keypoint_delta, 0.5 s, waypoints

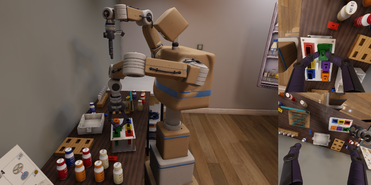R -176 171 1139, -2 100 -1, 20 0 -98, 126, tips 0 -74 146, 0 74 147. L -125 523 886, 1 100 0, -98 1 -21, 14, tips 0 9 146, 0 -21 147. Base. Camera 683, 0 35 94, 100 1 0

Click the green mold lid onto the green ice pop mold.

R500500500i500500500 L488526516513499506486499496t500488494i500519493 B500500500
